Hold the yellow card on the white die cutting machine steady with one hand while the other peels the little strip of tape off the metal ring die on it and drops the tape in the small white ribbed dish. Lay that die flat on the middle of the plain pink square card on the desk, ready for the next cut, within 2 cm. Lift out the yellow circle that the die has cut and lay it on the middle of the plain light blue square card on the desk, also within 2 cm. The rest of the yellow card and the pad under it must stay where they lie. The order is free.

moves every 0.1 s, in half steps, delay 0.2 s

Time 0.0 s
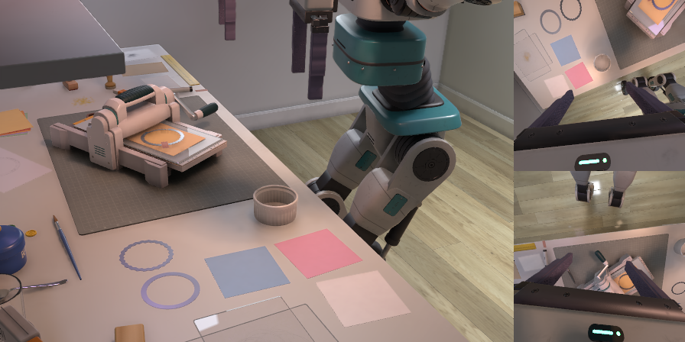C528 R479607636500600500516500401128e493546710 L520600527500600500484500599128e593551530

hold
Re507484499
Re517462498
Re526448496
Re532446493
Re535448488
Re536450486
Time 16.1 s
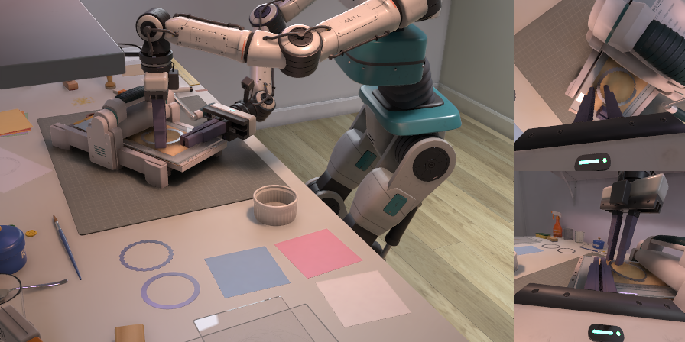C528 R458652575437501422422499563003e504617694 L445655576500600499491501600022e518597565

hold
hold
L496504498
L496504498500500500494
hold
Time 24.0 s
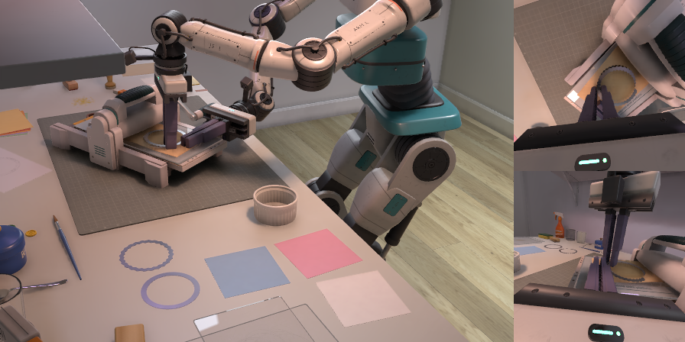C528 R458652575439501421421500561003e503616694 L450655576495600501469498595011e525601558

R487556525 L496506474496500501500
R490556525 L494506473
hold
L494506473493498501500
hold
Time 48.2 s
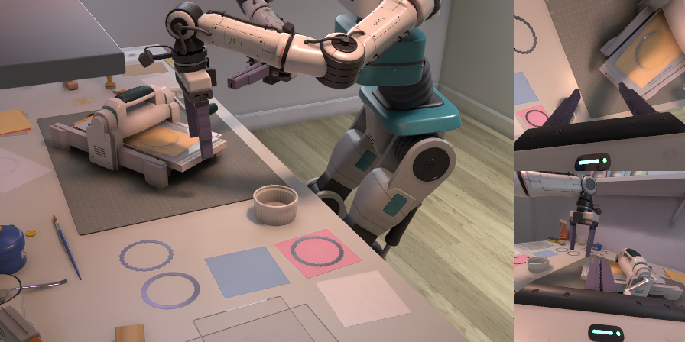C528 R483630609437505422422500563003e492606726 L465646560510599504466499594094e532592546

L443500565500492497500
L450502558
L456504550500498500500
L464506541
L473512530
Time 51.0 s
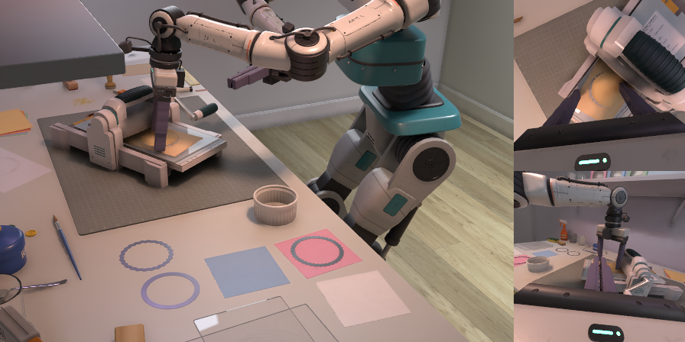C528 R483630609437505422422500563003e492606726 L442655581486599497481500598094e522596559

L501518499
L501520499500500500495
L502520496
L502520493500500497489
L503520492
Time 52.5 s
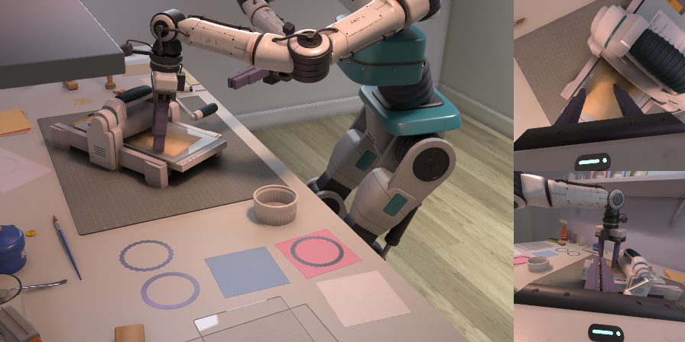C528 R483630609437505422422500563003e492606726 L442655578486599498481500598067e523596558

hold
L505506490
L503492492499496499531
L500490500500488500500
L497492506500478500500
L495498507500474500500
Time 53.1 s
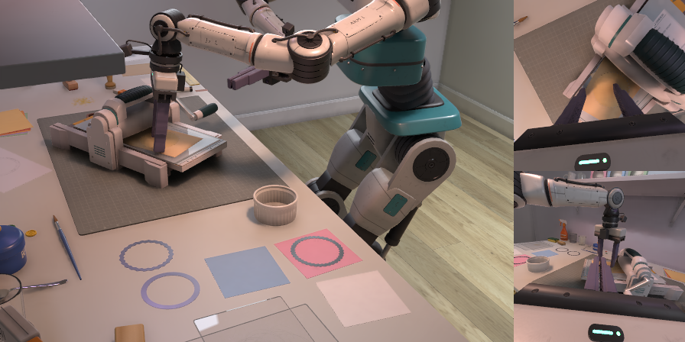C528 R483630609437505422422500563003e492606726 L443654577486599497477500597078e523596557

L495500507500472500500
L495500507500472500500
L495502507500476500500
L498506504500486500500
L499512501
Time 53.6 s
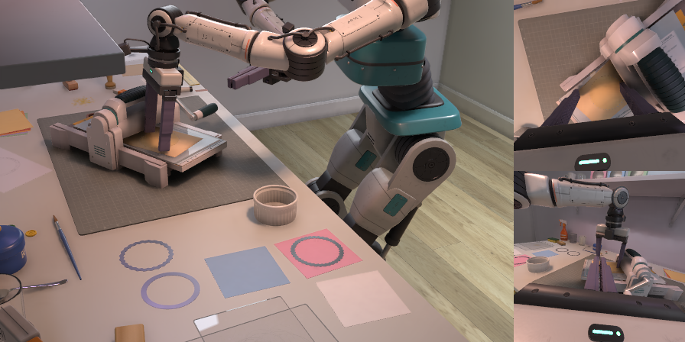C528 R483630609437505422422500563003e492606726 L441654579488599493453500588097e521596561

L497518500
L499518501500500500500
L499522501
L500526503
L500528503
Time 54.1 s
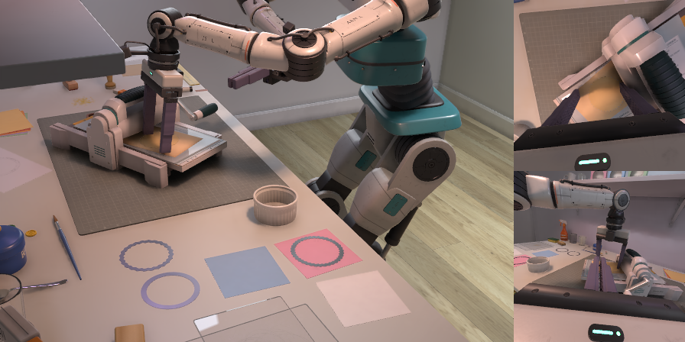C528 R483630609437505422422500563003e492606726 L441655579487599493451500587097e521597561

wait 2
L500530500501500499497
L501532499501500499494
L503534497
L503534494500500497490
R496502498
L506534495500500500496
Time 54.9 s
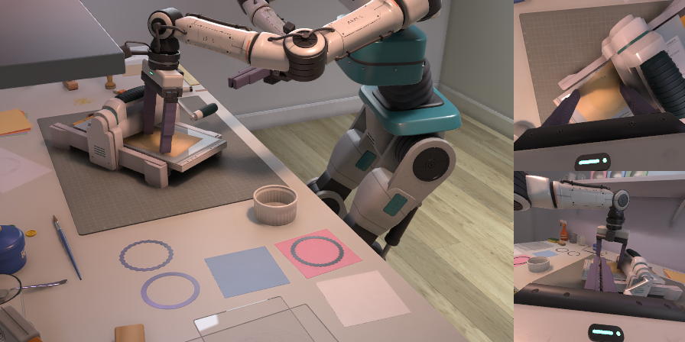C528 R483630609437505422422500563003e492606726 L441655579487599493451500587088e521597561

L505534493
L506534492500500497500
hold
hold
L508534490500500497493
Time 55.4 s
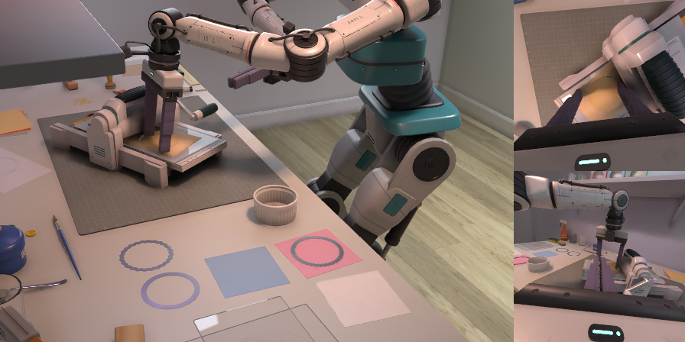C528 R483630609437505422422500563003e492606726 L441655579487599493451500587085e521597561

L509534489500500497488
L511534488
L509534489
hold
hold
L505526493
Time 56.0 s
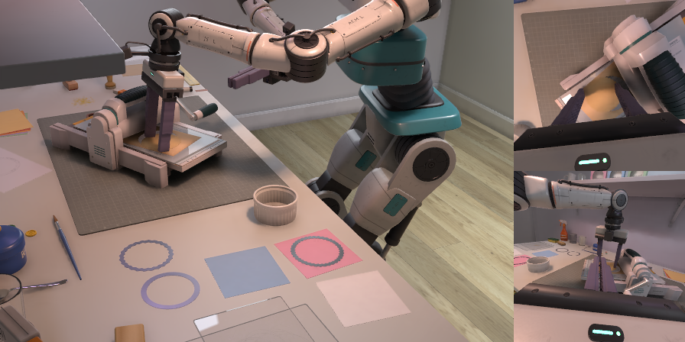C528 R483630609437505422422500563003e492606726 L442655578487599493451500587073e521597560

L501516499
L501504499
L501494501501502499520
L505492506503508492500
L508494515506514486500
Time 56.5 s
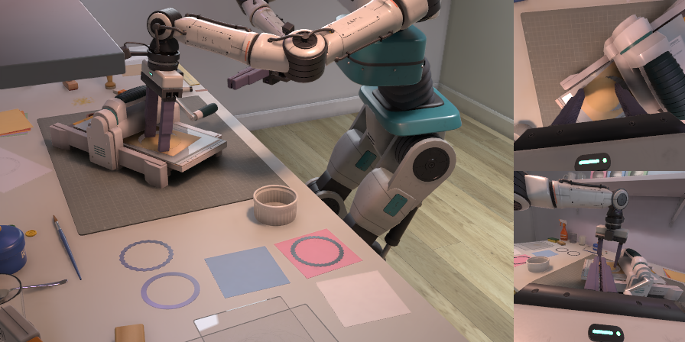C528 R483630609437505422422500563003e492606726 L442655578489599494451500587073e521597560

L509498516508516485500
L506500513506514486500
L505502506503508492500
L500504503
hold
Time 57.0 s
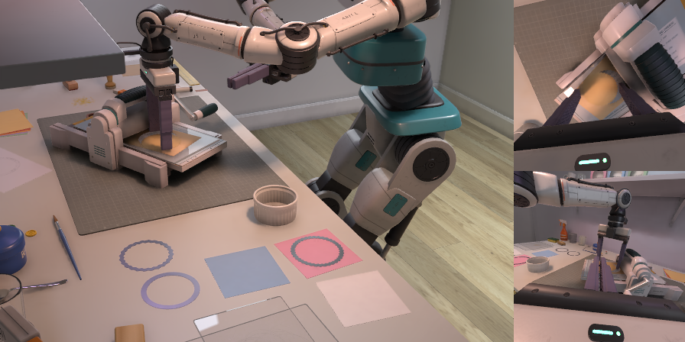C528 R483630609437505422422500563003e492606726 L444654582500600500462500593093e517594566

L500502500
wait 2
L501506499
L503510500
L501514501
L500516500
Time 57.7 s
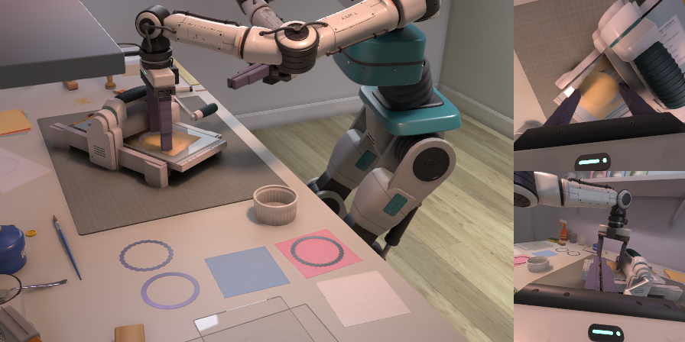C528 R483630609437505422422500563003e492606726 L444655581500600500462500593093e517595566

L500522500
L500528500
L500534500
L500538500501500499494
L500538497
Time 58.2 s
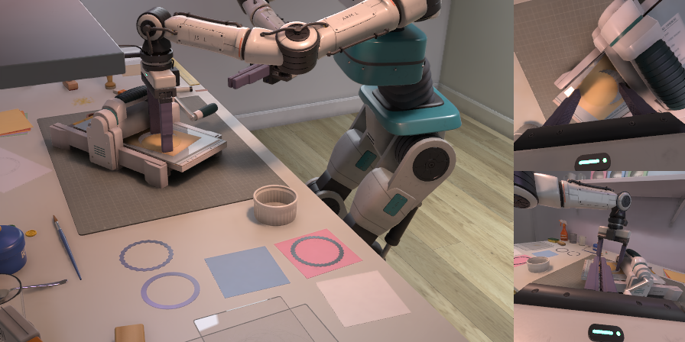C528 R483630609437505422422500563003e492606726 L444655582500600499462500593093e517595566

L502538496501500499489
L503538494
L503538492500500500485
L505540493
L506540489500500497490
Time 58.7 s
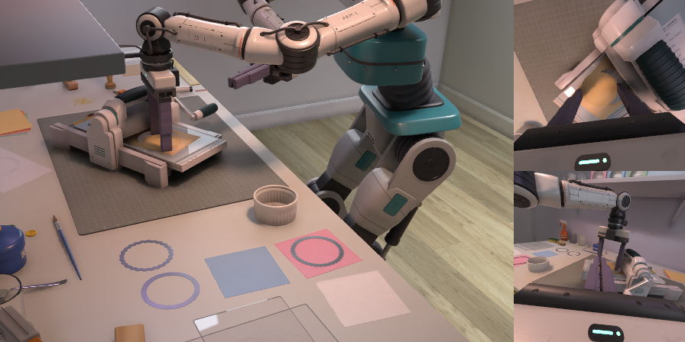C528 R483630609437505422422500563003e492606726 L444655581499600500462500593082e517595566

L508540488
L508540488500500497488
L509540483
L508540485499500499487e512510486
L511540482
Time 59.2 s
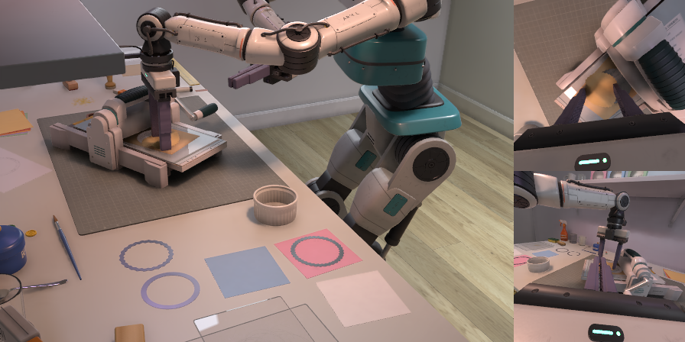C528 R483630609437505422422500563003e492606726 L444655580499600500462500593064e518595565

L512540478
hold
hold
L509540486499500496500
hold
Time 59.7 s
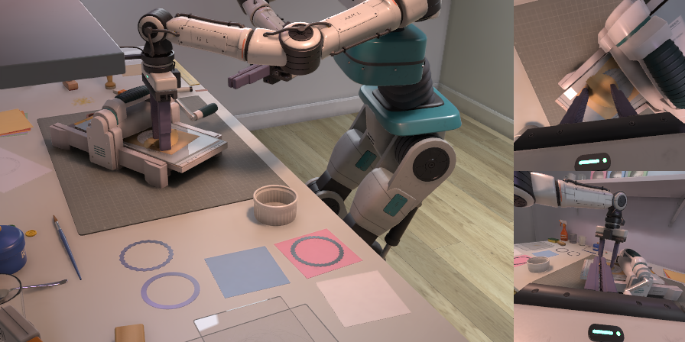C528 R483630609437505422422500563003e492606726 L445655579499600501462499593053e519595563

hold
L506530495
L503524497499500499506
L503522497
L504522496499500499512
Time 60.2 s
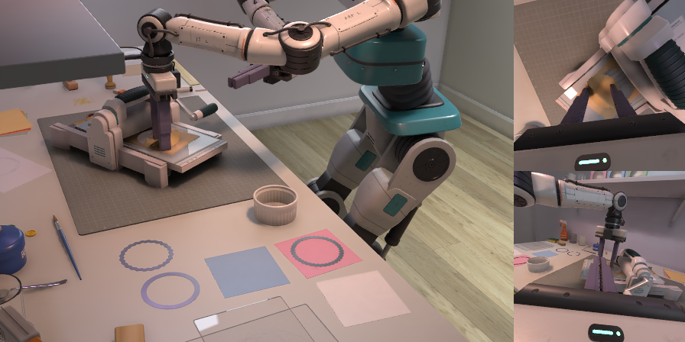C528 R483630609437505422422500563003e492606726 L445655579499600500462500593052e518594564

L506522492
L506522489500500497506
L506522486
L506522486
hold
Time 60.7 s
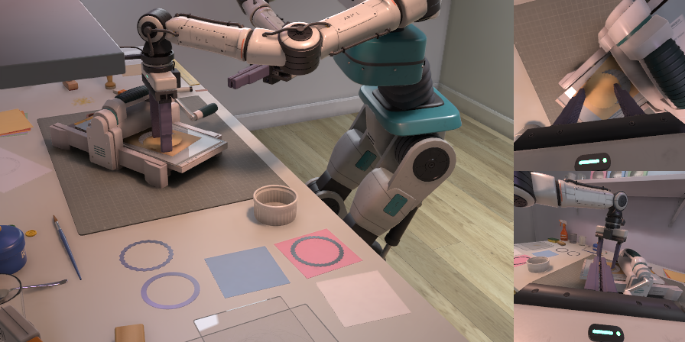C528 R483630609437505422422500563003e492606726 L445655579500600500463500593069e518594564

L506520486
L506508486
L505494488500496500522
L502492496500484500500
L500492506500474500500
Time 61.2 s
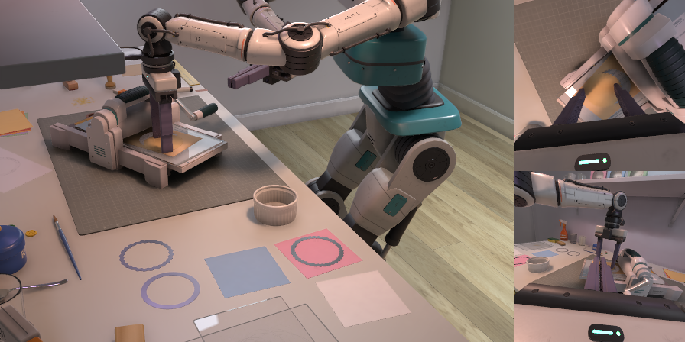C528 R483630609437505422422500563003e492606726 L446655577500600500462500593070e519594562

L498496507500470500500
L498500507500468500500
L500502506500468500500
L500500506500468500500
L500500506500468500500
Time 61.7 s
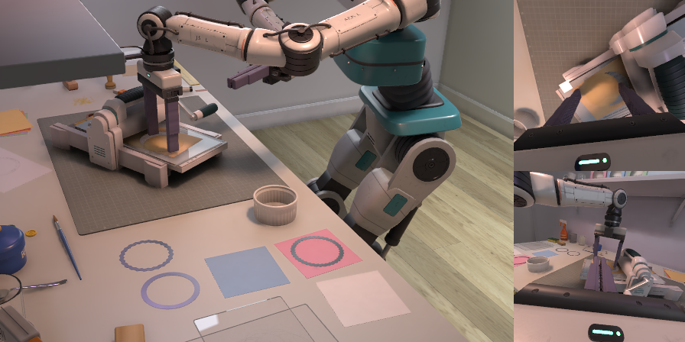C528 R483630609437505422422500563003e492606726 L445654578500600500440500580092e519595563

L500500506500468500500
L500500506500470500500
L500500506500470500500
L498500504500468500500
L498500504500470500500
